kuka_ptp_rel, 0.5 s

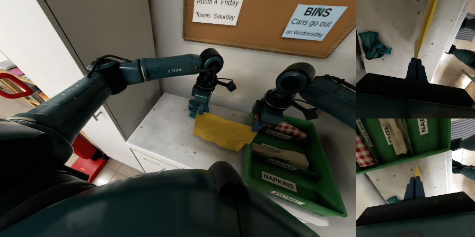R joints 74 40 -73 103 79 -100 -23, 457 -167 207, 1 -1 -100, -99 12 -1, 2. L joints 82 19 -82 86 -97 94 -30, 484 45 205, -1 -1 -100, -99 10 1, 2. Torso joints 505. Base. Camera 103 24 580, 62 20 -75, 31 -95 0

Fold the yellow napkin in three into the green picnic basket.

R: PTP_REL {A1 8.18, A2 2.13, A3 -0.16, A4 -1.59, A5 7.02, A6 -3.44, A7 -2.25}
R: GRIP(5.1)
L: PTP_REL {A1 5.48, A2 -4.47, A3 2.86, A4 -5.19, A5 3.86, A6 4.90, A7 -0.36}
L: GRIP(5.3)
